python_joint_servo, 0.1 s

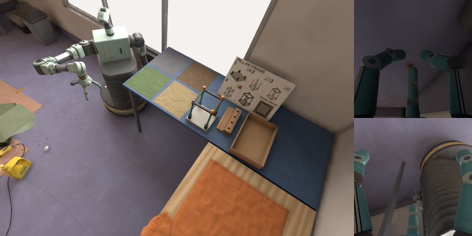R joints 105 57 -87 125 -116 120 50, 381 -264 726, 1 1 -100, -93 38 -1, 142, tips 0 -82 147, 71 41 147, -71 41 147. L joints 1 7 31 42 10 -34 -37, 272 440 66, 22 22 -95, -95 27 -16, 30, tips 0 23 146, 20 -11 147, -20 -11 147. Torso joints 35. Base. Camera 1474 -13 1875, -48 24 -85, 34 94 7
right.servo_j([1.824, 0.998, -1.522, 2.179, -2.030, 2.100, 0.874])
right.gripper.move(0.142)
right.move_thumb(0.000, -0.082, 0.147)
right.move_index(0.071, 0.041, 0.147)
right.move_middle(-0.071, 0.041, 0.147)
left.servo_j([0.025, 0.125, 0.535, 0.729, 0.176, -0.593, -0.653])
left.gripper.move(0.030)
left.move_thumb(0.000, 0.023, 0.146)
left.move_index(0.020, -0.011, 0.147)
left.move_middle(-0.020, -0.011, 0.147)
torso.move(0.035)
base.move(0.000, 0.000, 0.000)

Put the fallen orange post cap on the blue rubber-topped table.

right.servo_j([1.824, 0.996, -1.523, 2.179, -2.030, 2.100, 0.873])
right.move_index(0.070, 0.040, 0.147)
right.move_middle(-0.072, 0.041, 0.147)
left.servo_j([0.027, 0.125, 0.535, 0.729, 0.177, -0.594, -0.653])
left.move_index(0.020, -0.011, 0.146)
left.move_middle(-0.020, -0.012, 0.146)
base.move(0.036, 0.022, 0.002)
